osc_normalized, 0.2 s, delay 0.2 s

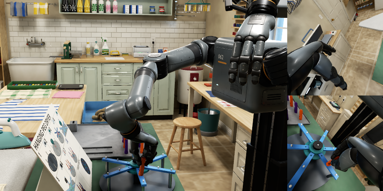R 485 59 124, 1 -6 -100, -96 -28 1, 0, tips 17 39 122, 24 53 123, 6 58 124, -14 43 56. L 360 397 481, 0 0 -100, -73 -69 0, 96, tips 17 13 122, 29 -106 123, 6 -107 125, -18 -107 121. Base. Camera 808 1005 605, -31 -92 -24, -95 32 2

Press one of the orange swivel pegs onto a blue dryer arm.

[0.012, -0.013, 0.034, 0.047, 0.057, -0.054, 1.00, 0.000, 0.000, 0.000, 0.000, 0.000, 0.000, 0.000, 0.000, 0.000, 0.000, 0.000, 0.000, 0.000, 0.000, 0.000, 0.000, 0.000, 0.000, -1.00, 0.000, 0.000, 0.000, 0.000, 0.000, 0.000, 0.000, 0.000, 0.000, 0.000, 0.000, 0.000, 0.000, 0.000, 0.000]
